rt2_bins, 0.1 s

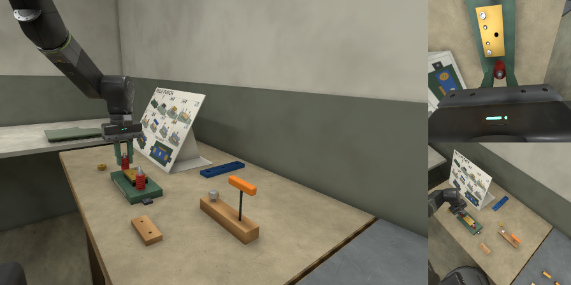R 363 453 66, 0 0 -100, -98 -22 0, 23. Base. Camera 330 -331 342, 38 88 -28, 92 -39 2

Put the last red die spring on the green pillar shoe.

0 128 128 125 128 128 128 255 128 128 128
